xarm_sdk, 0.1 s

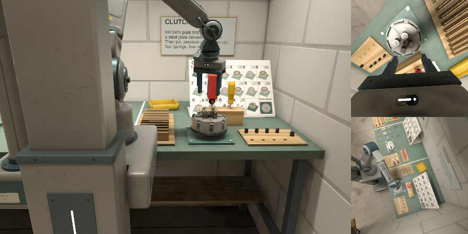R 361 -320 958, 10 -3 -99, 52 86 2, 64. Base. Camera -573 -177 1155, 95 -2 -31, -1 -100 1
arm.set_servo_cartesian([361.3, -320.2, 957.7, 178.7, 6.0, 148.8])
arm.set_gripper_position(495)
base.move(0.0, 0.0, 0.0)

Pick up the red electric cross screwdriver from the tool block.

arm.set_servo_cartesian([387.7, -330.5, 983.5, 177.9, 9.9, 157.2])
